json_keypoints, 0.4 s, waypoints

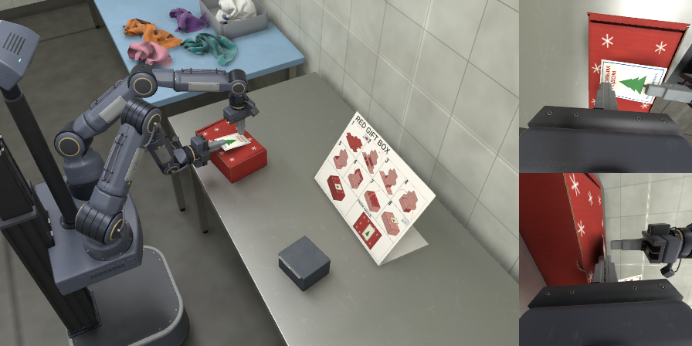R 545 38 885, 97 18 -17, 17 3 99, 0. L 632 57 897, 0 0 -100, -98 -17 0, 0. Base. Camera 139 -1249 2127, 27 63 -72, 90 -43 -3
{"right": {"points": [429.2, 16.0, 905.4, 543.8, 37.5, 874.9, 547.2, 38.2, 895.0]}, "left": {"points": [632.9, 56.6, 1016.5, 622.5, 55.5, 896.6, 642.2, 58.9, 896.5]}, "base": [0.0, 0.0, 0.000]}

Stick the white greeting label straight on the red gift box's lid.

{"right": {"points": [429.7, 17.0, 905.7, 543.0, 38.3, 868.2, 548.8, 39.5, 902.1]}, "left": {"points": [633.0, 50.0, 990.9, 622.8, 48.4, 870.9, 642.5, 51.9, 870.8]}}
